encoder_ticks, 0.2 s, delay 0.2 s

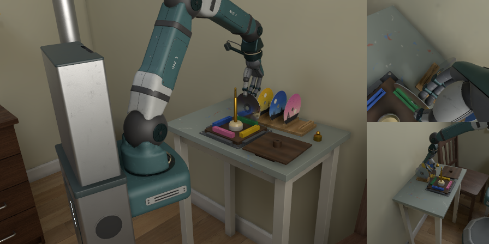R joints -21 24 92 52 4, 542 207 134, -41 -11 -91, 86 27 -42, 16, tips 15 31 124, 24 62 126, 7 62 125. Torso joints 475. Base. Camera -214 -798 565, 40 83 -39, 89 -46 -6
1805,2322,3096,2637,2097,16,15,31,124,24,62,126,7,62,125,475,0,0,2048

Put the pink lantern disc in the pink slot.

1811,2311,3066,2679,2120,22,15,28,124,24,65,125,7,66,125,475,0,0,2048
